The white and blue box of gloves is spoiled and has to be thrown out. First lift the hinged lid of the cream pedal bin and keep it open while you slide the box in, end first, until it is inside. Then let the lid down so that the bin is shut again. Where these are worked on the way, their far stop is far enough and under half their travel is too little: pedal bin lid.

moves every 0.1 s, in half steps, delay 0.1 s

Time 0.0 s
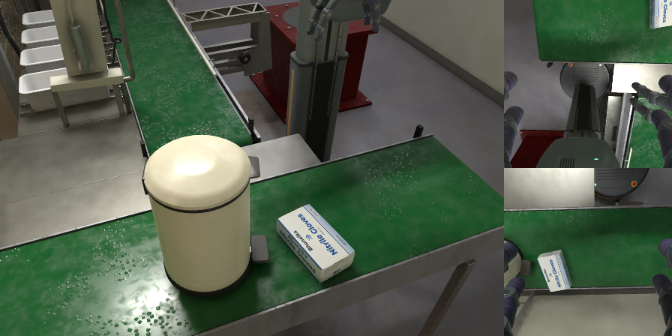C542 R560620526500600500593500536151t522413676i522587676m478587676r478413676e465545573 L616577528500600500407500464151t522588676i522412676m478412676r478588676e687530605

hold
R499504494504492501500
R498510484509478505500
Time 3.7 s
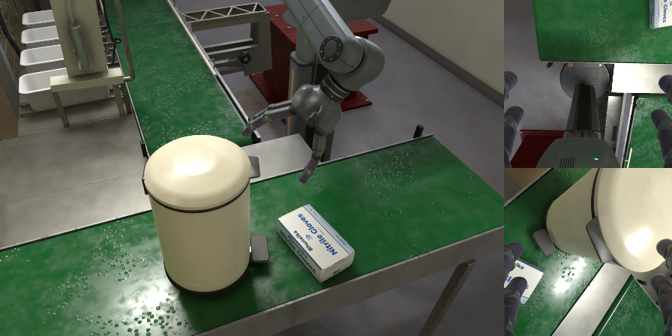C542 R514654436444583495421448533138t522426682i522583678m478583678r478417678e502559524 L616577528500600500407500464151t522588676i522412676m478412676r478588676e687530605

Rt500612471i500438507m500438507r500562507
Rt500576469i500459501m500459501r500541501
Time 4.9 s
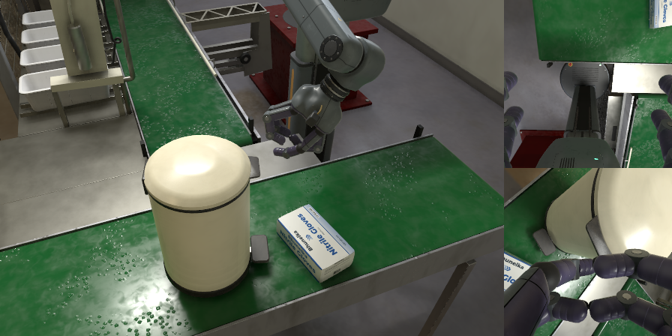C542 R514653436444583495421448533000t501500675i522515635m478511632r478489632e502559524 L616577528500600500407500464151t522588676i522412676m478412676r478588676e687530605

R500502500
R500516498498500500500
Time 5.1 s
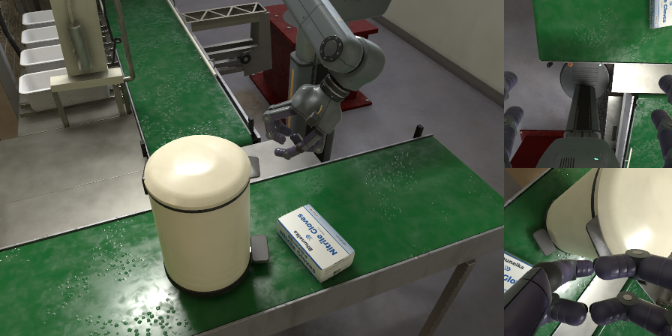C542 R514654436444583495421448533000t500499675i522515633m478512630r478488630e502559524 L616577528500600500407500464151t522588676i522412676m478412676r478588676e687530605

R497532496498498502500e501516492
R495544493498498502500
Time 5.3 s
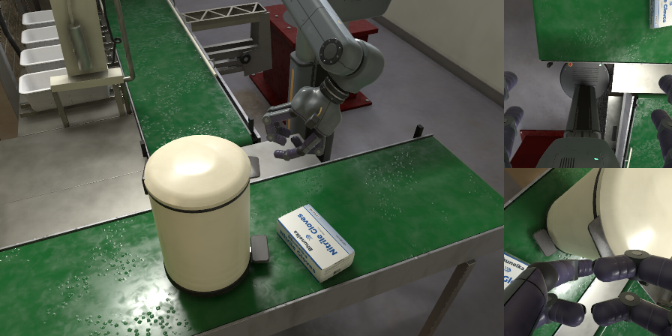C542 R514656436444582495421448533000t501499675i522514631m478513630r478487630e502560524 L616577528500600500407500464151t522588676i522412676m478412676r478588676e687530605

R491550491498500502500t500501501i500499499
R483548492498500502500
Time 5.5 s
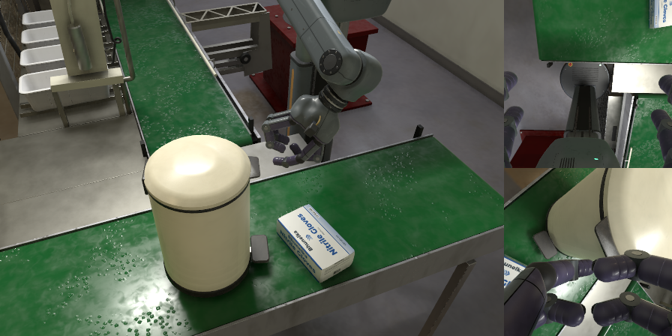C542 R513661435443582494421448533000t501499675i522514631m478513630r478487630e502562523 L616577528500600500407500464151t522588676i522412676m478412676r478588676e687530605

R477542493498498502500
R469526494
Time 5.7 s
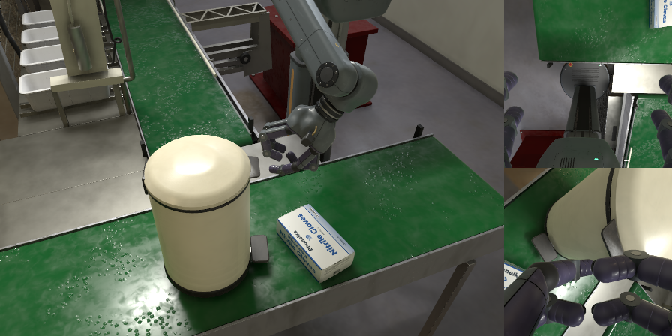C542 R511666434442581494422447533000t500500676i522514630m478513630r478487630e503565521 L616577528500600500407500464151t522588676i522412676m478412676r478588676e687530605

R467512496498500500500
R469504498
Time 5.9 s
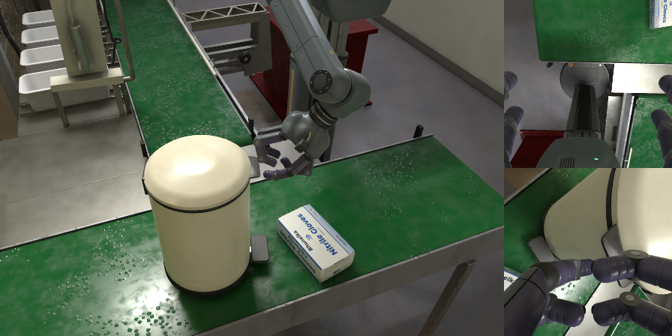C542 R507669433441581493422446533000t500500676i522513630m478513630r478487630e503566521 L616577528500600500407500464151t522588676i522412676m478412676r478588676e687530605

R478502499
R490500499
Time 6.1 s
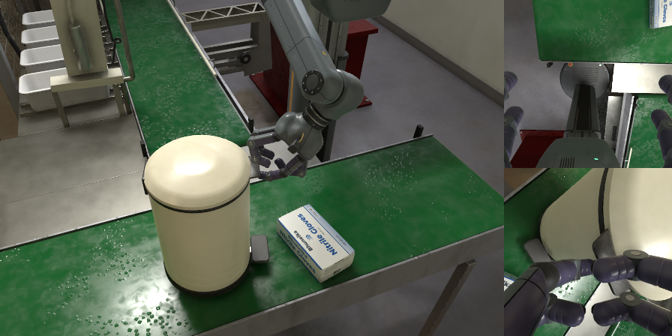C542 R504669433441581493422447533000t500500676i522513630m478513630r478487630e501566521 L616577528500600500407500464151t522588676i522412676m478412676r478588676e687530605

hold
hold
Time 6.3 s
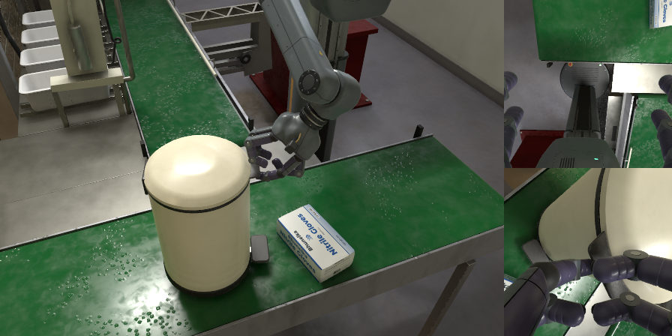C542 R503669433442581493422447533000t500500676i522513630m478513630r478487630e500566522 L616577528500600500407500464151t522588676i522412676m478412676r478588676e687530605

R500498500
hold
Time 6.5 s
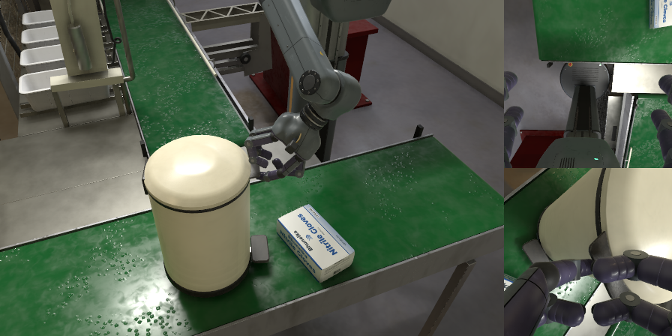C542 R504669433442581493422447533000t500500676i522513630m478513630r478487630e500566522 L616577528500600500407500464151t522588676i522412676m478412676r478588676e687530605

hold
hold
hold
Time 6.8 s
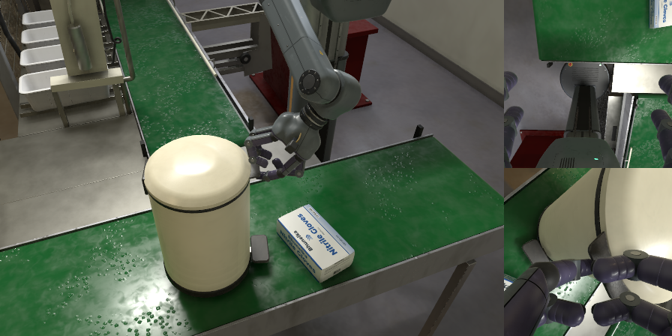C542 R503669433442581493422447533000t500500676i522513630m478513630r478487630e500566522 L616577528500600500407500464151t522588676i522412676m478412676r478588676e687530605

R500498500
hold
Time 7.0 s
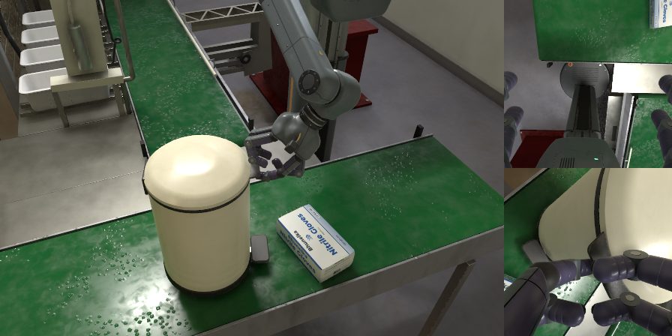C542 R503669433442581493422447533000t500500676i522513630m478513630r478487630e500566522 L616577528500600500407500464151t522588676i522412676m478412676r478588676e687530605

hold
hold
R500490502
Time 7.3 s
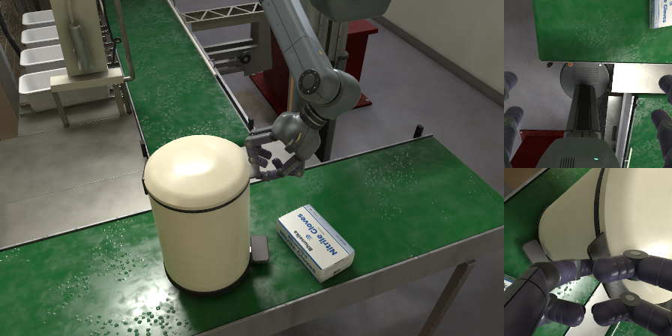C542 R503669433442581493422447533000t500500676i522513630m478513630r478487630e500566522 L616577528500600500407500464151t522588676i522412676m478412676r478588676e687530605

R500478500
R500468500
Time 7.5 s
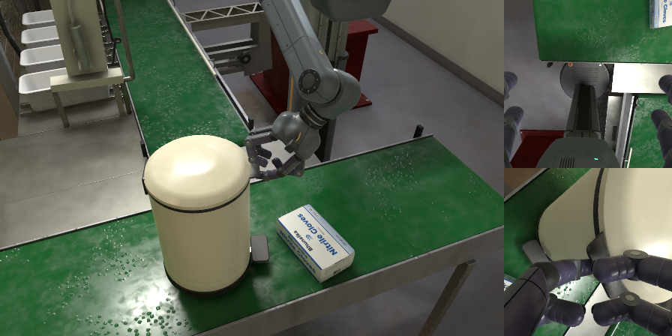C542 R503668433442581493422447533000t500500676i522513630m478513630r478487630e500566522 L616577528500600500407500464151t522588676i522412676m478412676r478588676e687530605

R496462501502500500500
R488446500
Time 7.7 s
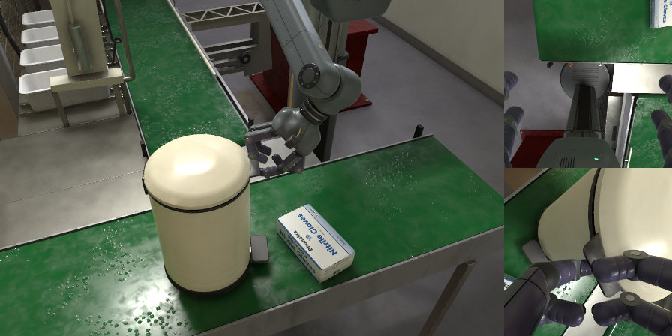C542 R503665433442581493422447533000t500499677i522513630m478513630r478487630e500564523 L616577528500600500407500464151t522588676i522412676m478412676r478588676e687530605

R478434501502500500500t500501499e474482520
R470414500502498498500
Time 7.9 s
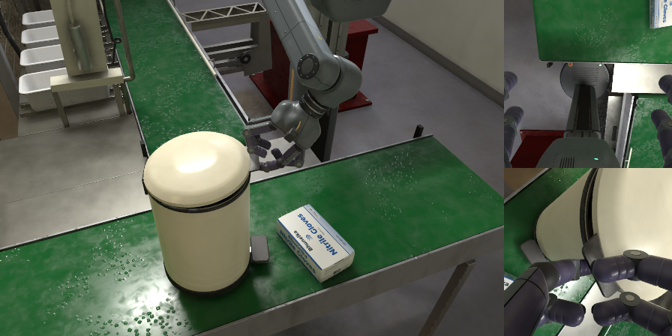C542 R502660433442581493422447533000t500499677i522513630m478513630r478487630e498562524 L616577528500600500407500464151t522588676i522412676m478412676r478588676e687530605

R466400499502496498500
R459394497500494500500t500502499
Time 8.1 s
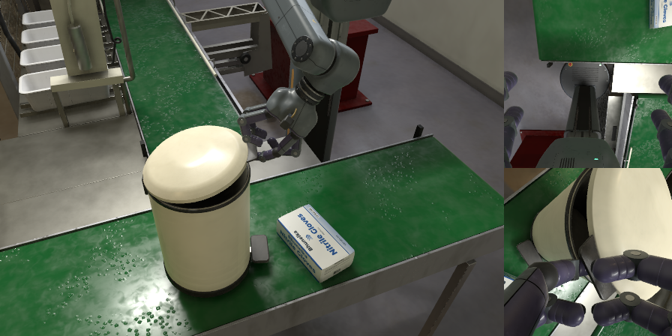C542 R499651433443582493421447532000t500499676i522513630m478513630r478487630e495560527 L616577528500600500407500464151t522588676i522412676m478412676r478588676e687530605

R453398498498494500500
R445404497496492499500t500503499
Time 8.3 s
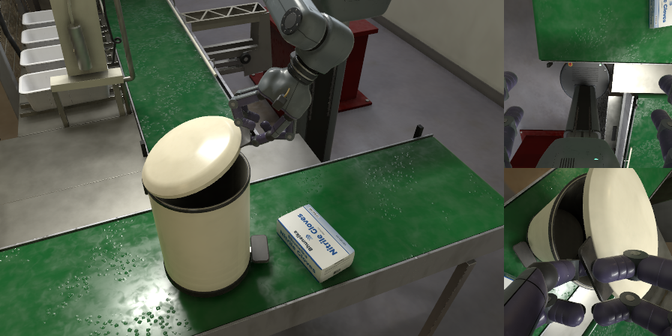C542 R495639432443582492420448530000t500499676i522513630m478513630r478487630e491556531 L616577528500600500407500464151t522588676i522412676m478412676r478588676e687530605

R437408496496492499500
R427414496494492499500e451496543
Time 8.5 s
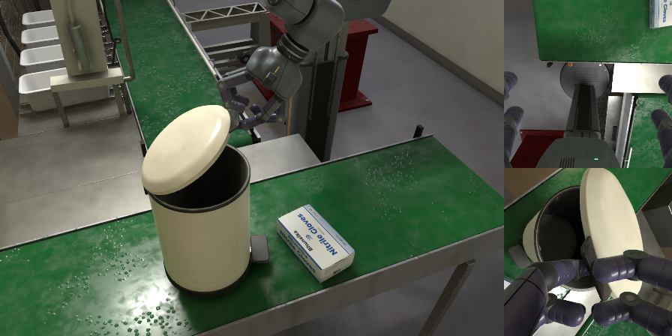C542 R489629432445582489419449528000t500499676i522513630m478513630r478487630e487554536 L616577528500600500407500464151t522588676i522412676m478412676r478588676e687530605

R419422497490490499500t500503499
R411432496488490498500
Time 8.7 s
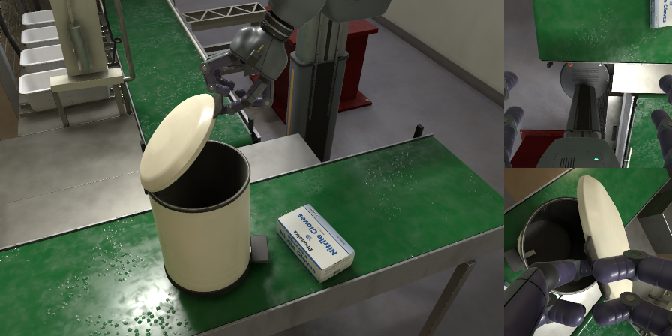C542 R481619431446583485417450527000t500500676i522513630m478513630r478487630e482553541 L616577528500600500407500464151t522588676i522412676m478412676r478588676e687530605

R406440495487490496500
R402450495488492489500
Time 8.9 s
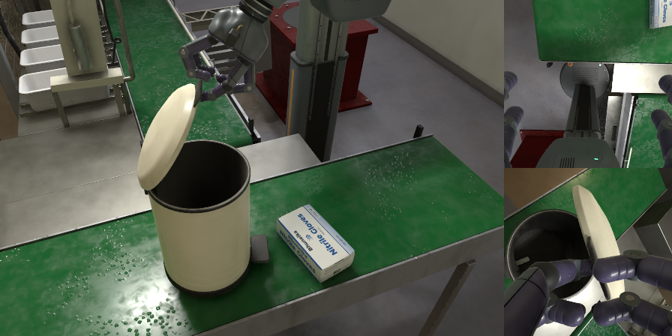C542 R472612431447582479416453525000t500501676i522513630m478513630r478487630e475554546 L616577528500600500407500464151t522588676i522412676m478412676r478588676e687530605

R402458493491496481500
R406470493498498472500
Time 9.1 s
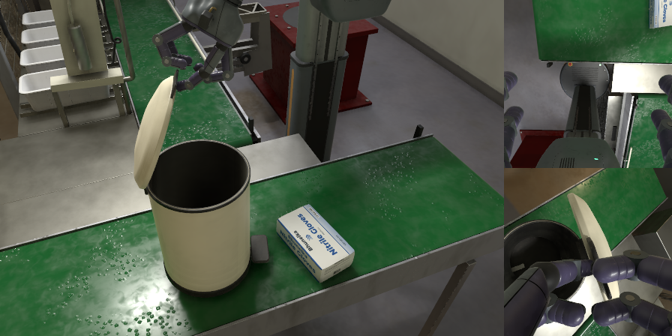C542 R461606430452583473413457525000t500501676i522513630m478513630r478487630e470556551 L616577528500600500407500464151t522588676i522412676m478412676r478588676e687530605

R412478492502500467500t500501500
R422486490502500469500
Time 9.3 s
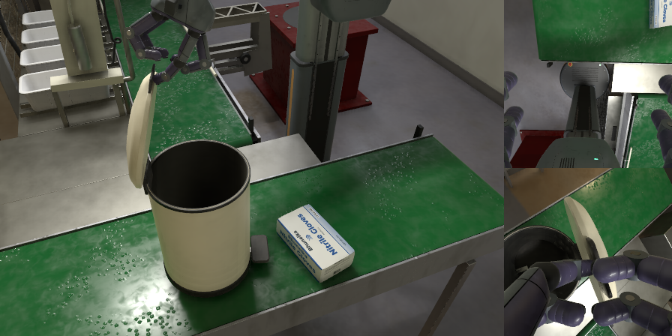C542 R451602430461588472409467524000t500501676i522513630m478513630r478487630e466560552 L616577528500600500407500464151t522588676i522412676m478412676r478588676e687530605

R432492493502500473500t500499500
R449496495501500478500
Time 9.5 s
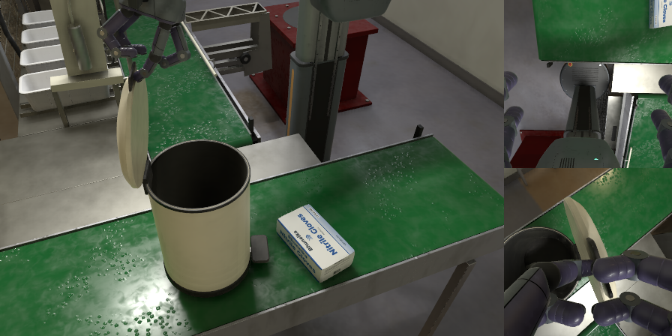C542 R443601429473592473405479524000t500502676i522513630m478513630r478487630e467562550 L616577528500600500407500464151t522588676i522412676m478412676r478588676e687530605

R465496497500500484500
R482496498
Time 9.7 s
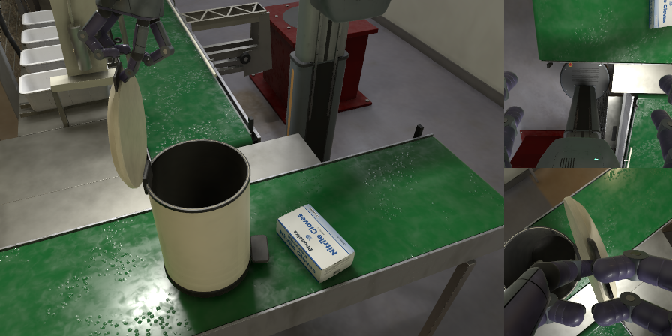C542 R437601428481595474404488524000t500501676i522513630m478513630r478487630e468563547 L616577528500600500407500464151t522588676i522412676m478412676r478588676e687530605

hold
hold
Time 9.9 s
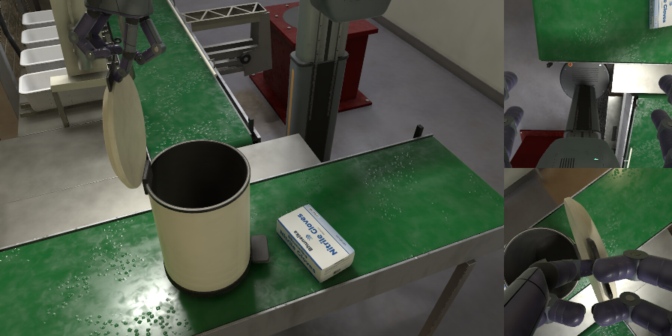C542 R434601428485595474403491524000t500501676i522513630m478513630r478487630e469564546 L616577528500600500407500464151t522588676i522412676m478412676r478588676e687530605

hold
hold
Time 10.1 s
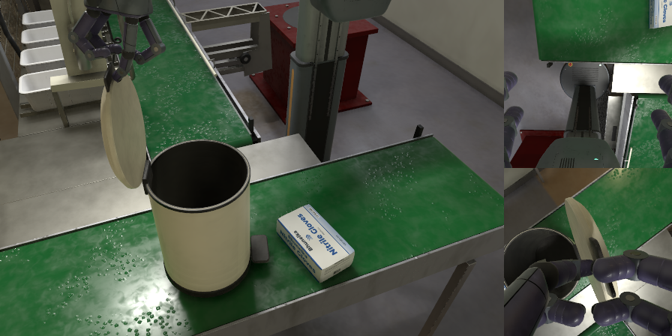C542 R434600428484595473403491524000t500501676i522513630m478513630r478487630e469564546 L616577528500600500407500464151t522588676i522412676m478412676r478588676e687530605

R500500500
R500502500
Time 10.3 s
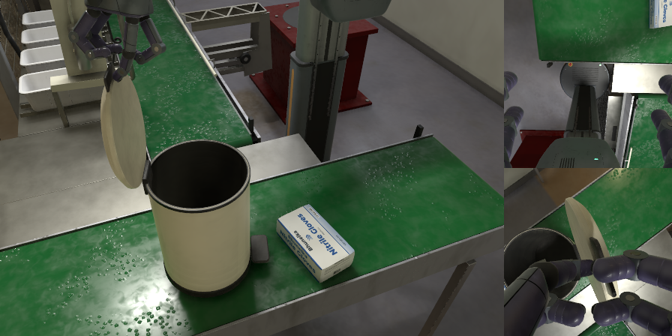C542 R434600428484595473403490524000t500501676i522513630m478513630r478487630e469564546 L616577528500600500407500464151t522588676i522412676m478412676r478588676e687530605

hold
hold
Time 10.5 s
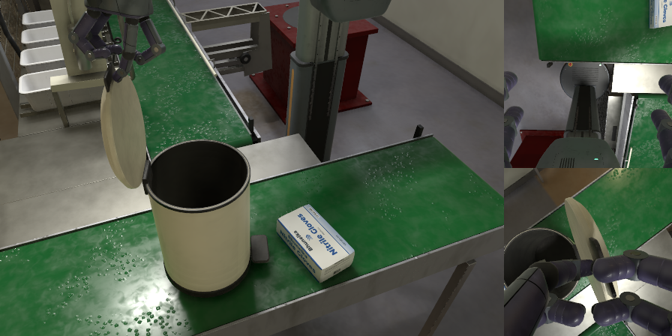C542 R434601428484595473403490524000t500501676i522513630m478513630r478487630e469564546 L616577528500600500407500464151t522588676i522412676m478412676r478588676e687530605

hold
R518498502
R537496503
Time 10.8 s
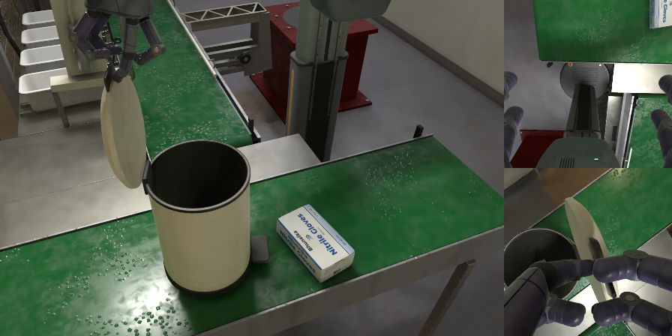C542 R434601428484595473403490524000t500501676i522513630m478513630r478487630e469564546 L616577528500600500407500464151t522588676i522412676m478412676r478588676e687530605

R549496505
R558496508502502500500
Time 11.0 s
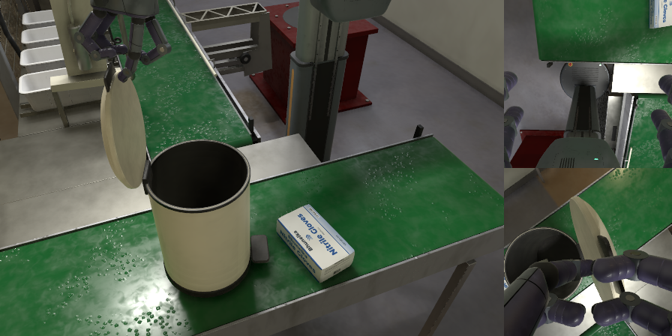C542 R438600428484595473403490524000t500501676i522513630m478513630r478487630e469563547 L616577528500600500407500464151t522588676i522412676m478412676r478588676e687530605

R564500511501504496500e491500507
R566504513503508492500e491506507
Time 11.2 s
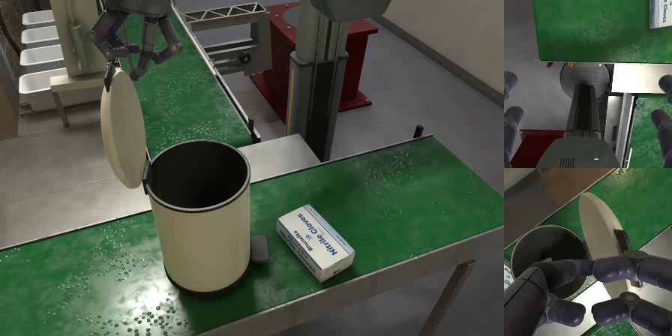C542 R444600429484595474404490524000t500501676i522513630m478513630r478487630e468563549 L616577528500600500407500464151t522588676i522412676m478412676r478588676e687530605

R561520520505520481500
R556534529510532470500
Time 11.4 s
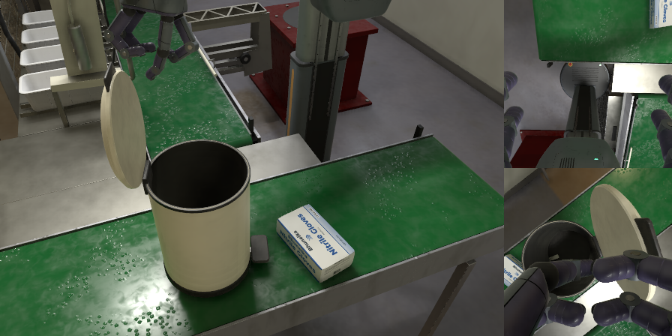C542 R452600430485596474404493527000t500501676i522513630m478513630r478487630e466563550 L616577528500600500407500464151t522588676i522412676m478412676r478588676e687530605

R555544533511540464500
R557546535509542462500
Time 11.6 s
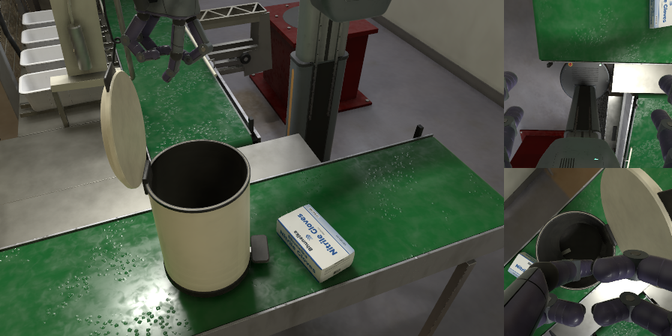C542 R459604433493597479408501538000t500501676i522513630m478513630r478487630e465565550 L616577528500600500407500464151t522588676i522412676m478412676r478588676e687530605

R561548536509542464500
R563550536509544464500
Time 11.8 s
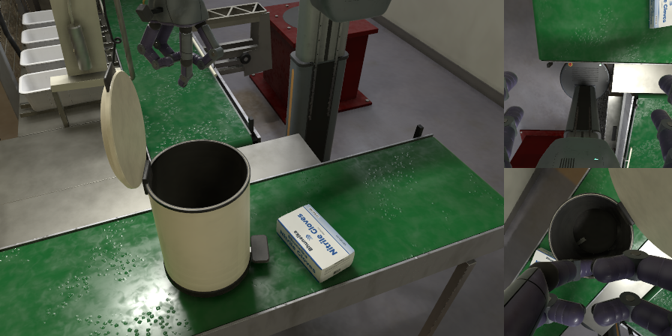C542 R465609437503598482416512553000t500501676i522513630m478513630r478487630e462569552 L616577528500600500407500464151t522588676i522412676m478412676r478588676e687530605

R563552534509544464500
R561554534508544467500
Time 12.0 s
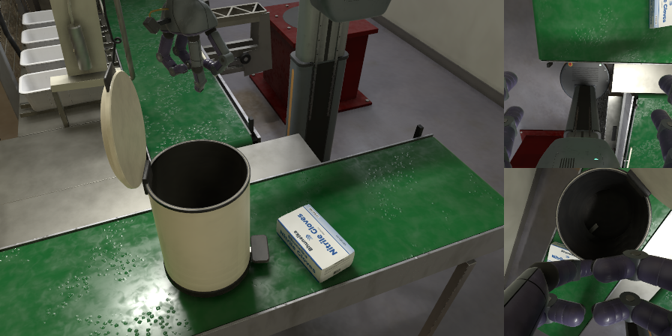C542 R472614440512598483428520566000t500501676i522513630m478513630r478487630e459575555 L616577528500600500407500464151t522588676i522412676m478412676r478588676e687530605

R561556532506544469500
R562558528506544471500e483630521
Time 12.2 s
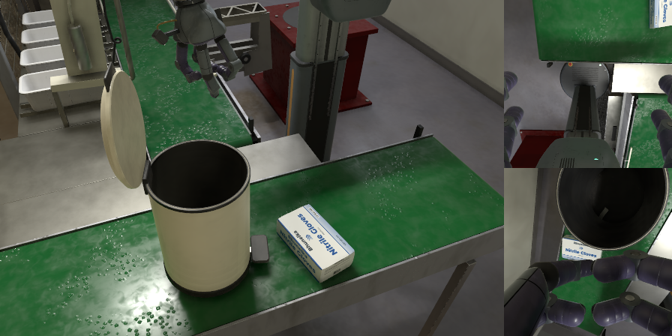C542 R480620444521596483443527578000t500501676i522513630m478513630r478487630e455584557 L616577528500600500407500464151t522588676i522412676m478412676r478588676e687530605

R562564528506544471500e493628523
R561572532506546473500
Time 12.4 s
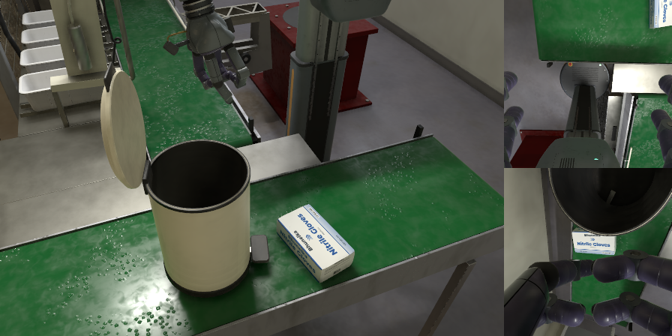C542 R487626447529594480460531586000t500501676i522513630m478513630r478487630e453599559 L616577528500600500407500464151t522588676i522412676m478412676r478588676e687530605

R563576532504548473500
R563582530504548471500
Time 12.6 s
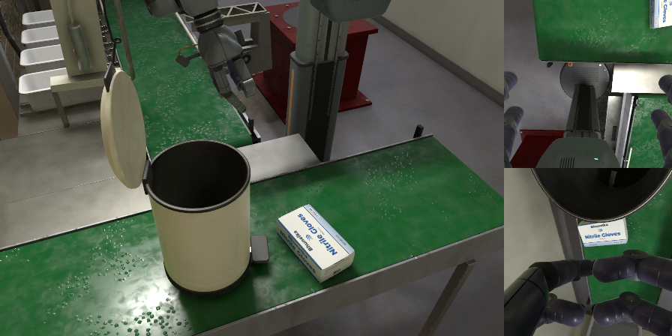C542 R494634450534591476479533592000t500501676i522513630m478513630r478487630e453613563 L616577528500600500407500464151t522588676i522412676m478412676r478588676e687530605

R559592530504548471500
R557600531502546473500
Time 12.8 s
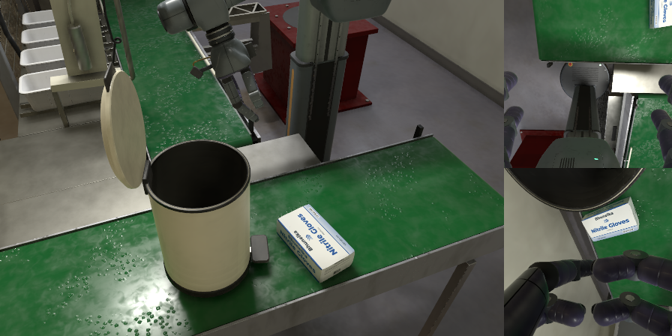C542 R501643453539587470500533594000t500501676i522513630m478513630r478487630e455627568 L616577528500600500407500464151t522588676i522412676m478412676r478588676e687530605

R550606529500544474500
R546608526500542474500
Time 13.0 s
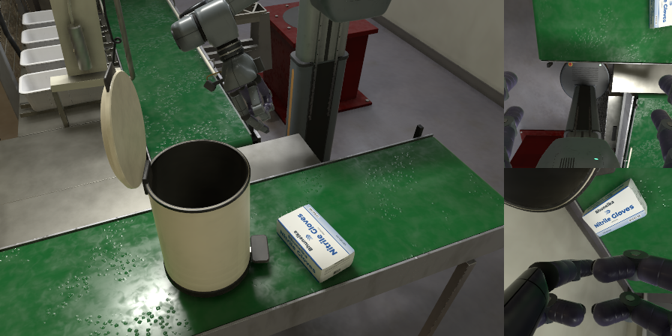C542 R507654456541583463520531593000t500501676i522513630m478513630r478487630e458639576 L616577528500600500407500464151t522588676i522412676m478412676r478588676e687530605

R540610527500538472500
R538612527498536472500
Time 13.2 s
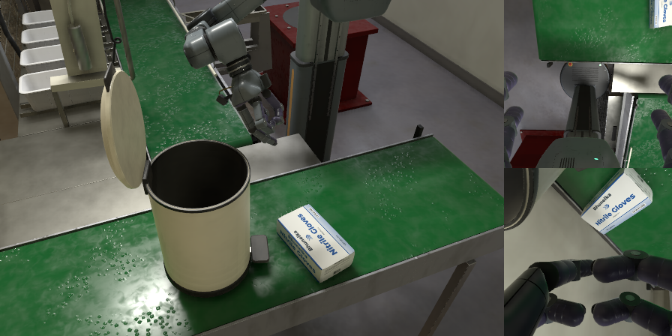C542 R512666458543579456538528588000t500501676i522513630m478513630r478487630e462649585 L616577528500600500407500464151t522588676i522412676m478412676r478588676e687530605

R532616528496534472500
R528616528496532472500
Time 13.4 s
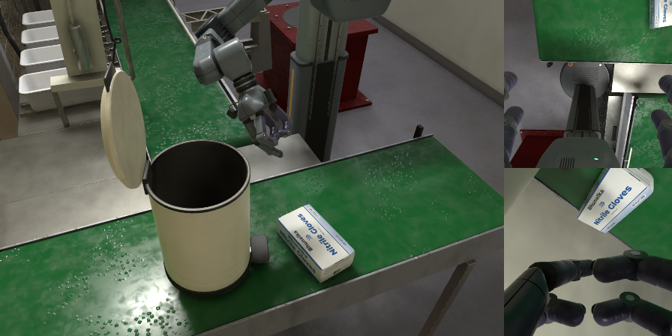C542 R516678461544574450553524581000t500501676i522513630m478513630r478487630e468657594 L616577528500600500407500464151t522588676i522412676m478412676r478588676e687530605

R526618529496530470500
R524616529494528471500
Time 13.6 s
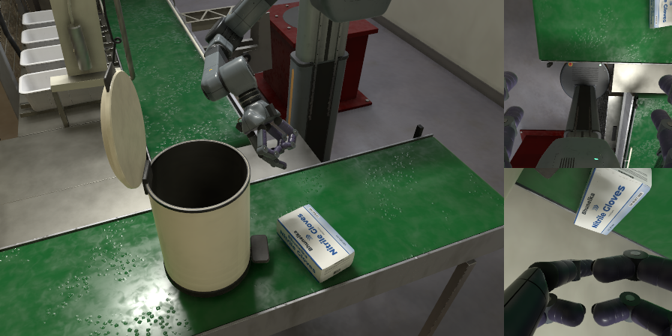C542 R519690463545569443565518574000t500501676i522513630m478513630r478487630e475664604 L616577528500600500407500464151t522588676i522412676m478412676r478588676e687530605

R520610528494526473500e591544576
R518602526495524475500e589536563
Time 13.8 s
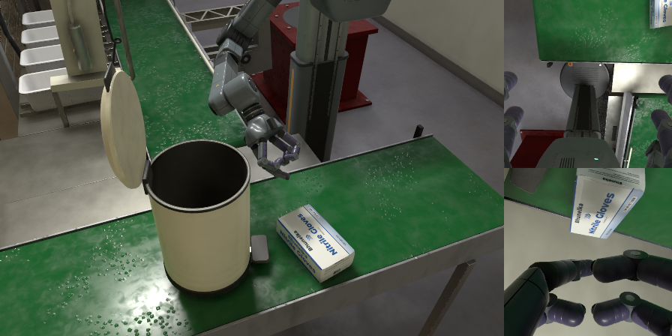C542 R522703466546562437574512566000t500501676i522513630m478513630r478487630e484669613 L616577528500600500407500464151t522588676i522412676m478412676r478588676e687530605

R515586522495520478500
R510566517496514482500
